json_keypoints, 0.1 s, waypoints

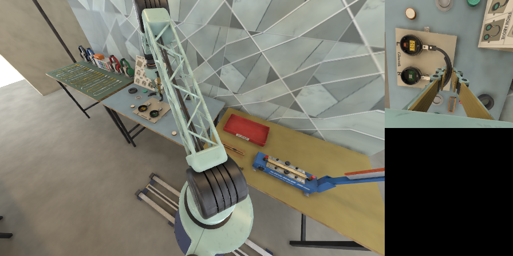R 807 -571 121, 0 -1 -100, -2 -100 1, 17. Base. Camera 21 143 792, 34 -57 -75, -86 -52 0
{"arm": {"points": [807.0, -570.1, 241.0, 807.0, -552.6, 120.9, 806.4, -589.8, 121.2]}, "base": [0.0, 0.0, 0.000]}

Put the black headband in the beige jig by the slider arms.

{"arm": {"points": [807.0, -562.8, 198.3, 807.2, -545.6, 78.4, 806.9, -579.2, 78.3]}, "base": [0.6, 0.1, 0.000]}
